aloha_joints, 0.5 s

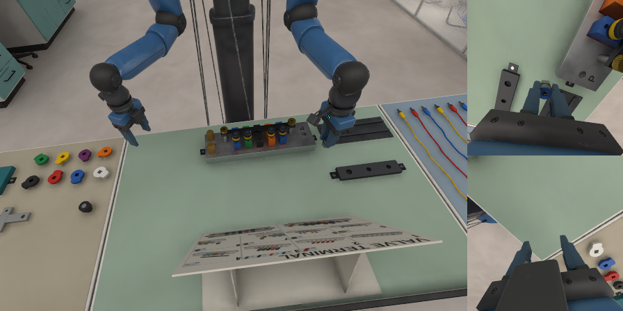R joints 24 -12 108 0 -97 -90, 337 -328 87, 0 0 -100, 92 -40 0, 60. L joints 11 -6 101 0 -95 95, 395 279 79, 0 1 -100, -96 -28 0, 23. Torso joints 830. Base. Camera 870 23 659, -60 -5 -80, 1 100 -7
[0.196, -0.097, 1.762, -0.005, -1.664, 1.662, 0.24, 0.411, -0.209, 1.893, -0.004, -1.688, -1.569, 0.64, 0.830, 0.000, 0.000, 0.000]

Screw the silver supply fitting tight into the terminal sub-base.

[0.079, -0.270, 1.950, -0.003, -1.676, 2.749, 0.13, 0.410, -0.209, 1.893, -0.004, -1.687, -1.568, 0.64, 0.830, 0.000, 0.000, 0.000]
